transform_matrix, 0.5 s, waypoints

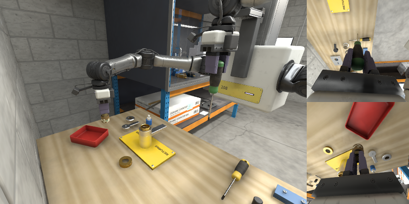R 663 -263 160, -1 0 -100, -16 -99 0, 9. L 393 69 366, -1 2 -100, -99 12 1, 28. Base. Camera 804 343 426, -52 -78 -36, -84 55 2
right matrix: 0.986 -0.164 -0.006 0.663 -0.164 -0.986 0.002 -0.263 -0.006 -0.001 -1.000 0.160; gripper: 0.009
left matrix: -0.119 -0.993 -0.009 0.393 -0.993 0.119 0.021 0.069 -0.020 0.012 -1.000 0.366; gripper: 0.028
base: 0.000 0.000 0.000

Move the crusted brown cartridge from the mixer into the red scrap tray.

right matrix: 0.957 -0.289 0.004 0.708 -0.289 -0.957 0.002 -0.312 0.003 -0.003 -1.000 0.103; gripper: 0.000
left matrix: -0.119 -0.993 -0.010 0.393 -0.993 0.119 0.021 0.069 -0.020 0.012 -1.000 0.366; gripper: 0.000
